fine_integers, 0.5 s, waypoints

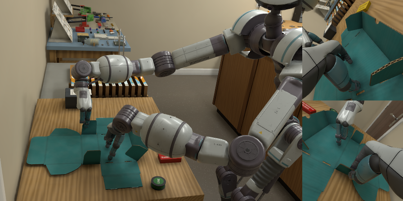R 882 -118 862, 0 0 -100, 5 100 0, 0, tips 22 47 152, 25 64 155, 8 54 86. L 788 54 823, 27 0 -96, -2 100 0, 42, tips 21 -15 153, 21 -101 155, 8 -54 93. Base. Camera 950 1169 1610, -25 -87 -43, -97 24 9
88166,-11792,86159,720,31369,6,0,2165,4726,15235,2502,6449,15480,834,5380,8612,78821,5412,82332,-363,28643,-1,4231,2066,-1499,15334,2124,-10138,15489,839,-5402,9280,0,0,0

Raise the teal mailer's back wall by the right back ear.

83414,-10891,87962,645,31176,-98,0,2464,7395,14084,3093,3604,14102,858,5385,7956,78805,5407,80209,-306,28775,-17,2731,2546,-2554,15311,2338,-9743,15467,840,-5403,9290,4,-7,-3
